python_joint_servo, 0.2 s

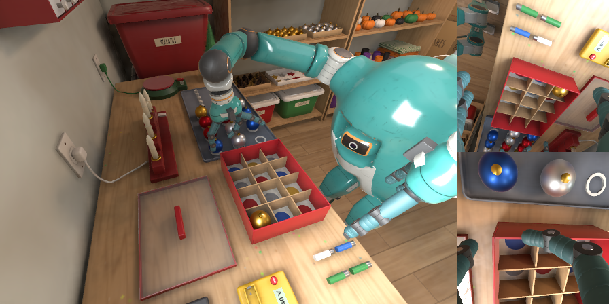R joints 123 55 -75 88 111 -103 -126, 503 -118 114, -17 -5 -98, -97 -15 18, 102, tips 0 -69 145, 12 -3 139, -12 102 129. L joints 39 132 12 118 -36 78 57, 370 252 220, 9 -25 -97, 95 33 1, 126, tips 0 75 145, 12 -74 147, -12 -74 147. Torso joints 383. Base. Camera 654 364 534, -20 -70 -69, -95 30 -4
right.servo_j([2.146, 0.952, -1.309, 1.533, 1.938, -1.802, -2.197])
right.gripper.move(0.102)
right.move_thumb(0.000, -0.069, 0.145)
right.move_index(0.012, -0.003, 0.139)
right.move_middle(-0.012, 0.102, 0.129)
left.servo_j([0.679, 2.303, 0.213, 2.051, -0.626, 1.354, 1.001])
left.gripper.move(0.126)
left.move_thumb(0.000, 0.075, 0.145)
left.move_index(0.012, -0.074, 0.147)
left.move_middle(-0.012, -0.074, 0.147)
torso.move(0.383)
base.move(0.000, 0.000, 0.000)

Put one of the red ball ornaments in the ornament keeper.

right.servo_j([2.109, 1.069, -1.313, 1.533, 1.948, -1.825, -2.201])
right.move_index(0.012, -0.002, 0.138)
left.servo_j([0.674, 2.304, 0.213, 2.053, -0.627, 1.351, 1.001])
torso.move(0.384)
